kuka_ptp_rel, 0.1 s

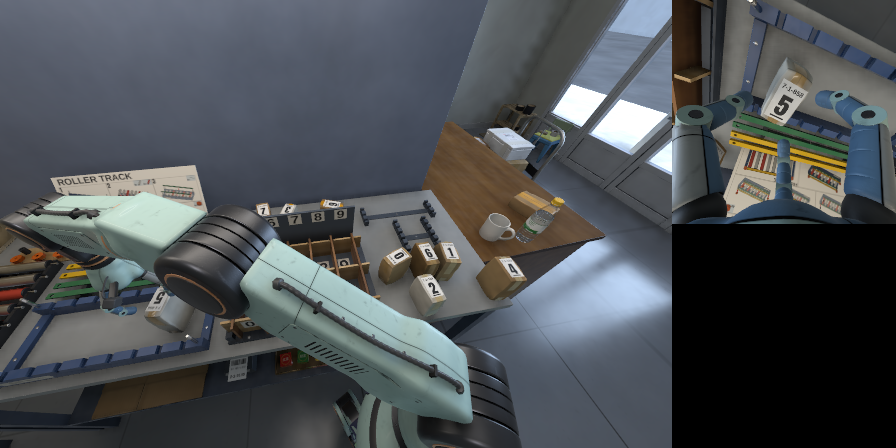R joints -42 49 48 -6 78 -17, 483 435 1012, -1 -2 -100, 50 87 -2, 79, tips 0 -48 147, 41 24 147, -42 23 147. Torso joints 278. Base. Head -30 47. Camera 41 171 1528, 58 -34 -74, -51 -86 0

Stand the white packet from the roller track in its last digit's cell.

PTP_REL {A1 -0.05, A2 0.28, A3 -0.51, A4 0.00, A5 0.23, A6 0.03}
GRIP(79.3)
